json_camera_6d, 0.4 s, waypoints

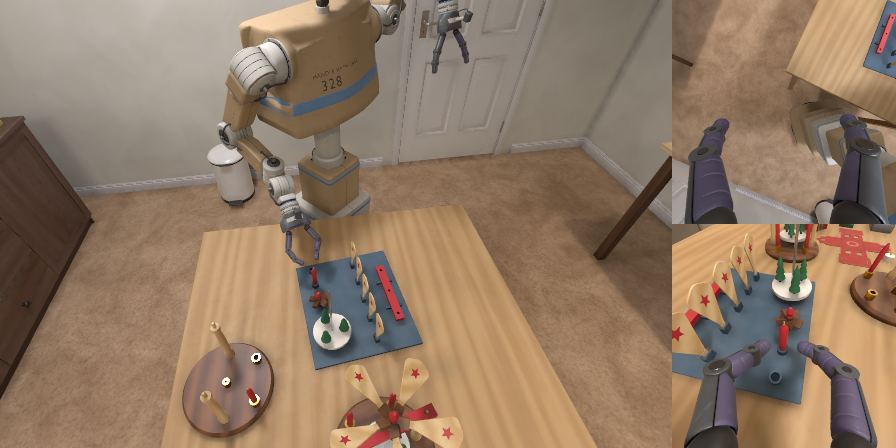R -84 103 1048, 35 93 -12, -91 31 -27, 31, tips 0 -24 146, 0 23 147. L 376 -524 1141, 20 87 45, -83 40 -40, 126, tips 0 75 146, 0 -74 147. Base. Camera 920, -3 -70 -71
{"right": {"position": [-0.084, 0.103, 1.048], "rotation": [0.210, -0.205, -0.956, -0.912, 0.313, -0.267], "gripper": 0.031, "thumb": [0.000, -0.024, 0.146], "index": [0.000, 0.023, 0.147]}, "left": {"position": [0.376, -0.524, 1.141], "rotation": [0.526, 0.293, -0.798, -0.826, 0.399, -0.398], "gripper": 0.126, "thumb": [0.000, 0.075, 0.146], "index": [0.000, -0.074, 0.147]}, "base": [0.000, 0.000, 0.000]}

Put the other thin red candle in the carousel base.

{"right": {"position": [-0.072, 0.133, 1.045], "rotation": [0.216, -0.208, -0.954, -0.905, 0.324, -0.276], "gripper": 0.031, "thumb": [0.000, -0.024, 0.146], "index": [0.000, 0.024, 0.147]}, "left": {"position": [0.376, -0.524, 1.140], "rotation": [0.526, 0.293, -0.799, -0.826, 0.400, -0.397], "gripper": 0.126, "thumb": [0.000, 0.075, 0.146], "index": [0.000, -0.074, 0.147]}, "base": [0.000, 0.000, 0.000]}
